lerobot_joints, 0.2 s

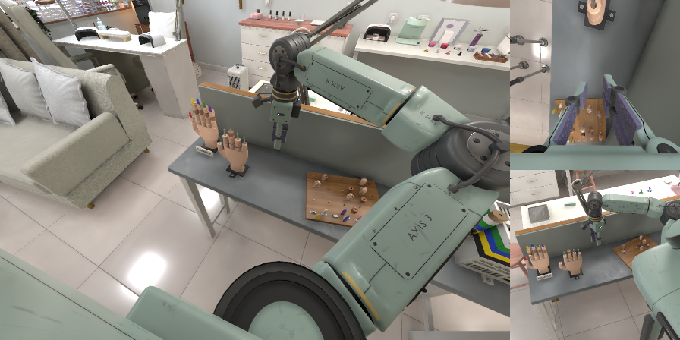R joints 40 107 -77 103 -71 97 -31, 685 121 184, 1 1 -100, 99 14 1, 25. Torso joints 619. Base. Camera 229 28 566, 62 23 -75, 35 -93 0
{"j1.pos": 39.9, "j2.pos": 106.8, "j3.pos": -77.4, "j4.pos": 103.1, "j5.pos": -70.7, "j6.pos": 97.3, "j7.pos": -31.4, "grip.pos": 21, "t1.pos": 619.1, "forward.pos": 0.0, "left.pos": 0.0, "turn_left.pos": 0.0}

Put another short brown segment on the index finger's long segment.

{"j1.pos": 47.4, "j2.pos": 103.6, "j3.pos": -77.7, "j4.pos": 105.6, "j5.pos": -73.5, "j6.pos": 98.0, "j7.pos": -43.8, "grip.pos": 21, "t1.pos": 619.1, "forward.pos": 0.0, "left.pos": 0.0, "turn_left.pos": 0.0}
